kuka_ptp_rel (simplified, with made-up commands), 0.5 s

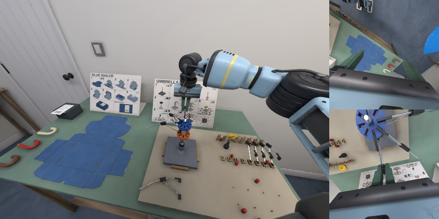R joints 126 30 -95 73 -80 95 -115, 594 -207 1046, -1 0 -100, 37 93 0, 8. L joints 24 129 22 87 130 -109 12, 370 467 1291, 0 0 -100, 0 100 0, 110. Torso joints 430. Base. Head -12 36. Camera 187 -18 1356, 79 -17 -59, -21 -98 0

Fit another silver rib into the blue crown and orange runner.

R: PTP_REL {A1 0.05, A2 0.61, A3 0.15, A4 2.13, A5 0.07, A6 -0.11, A7 1.54}
R: GRIP(0.0)
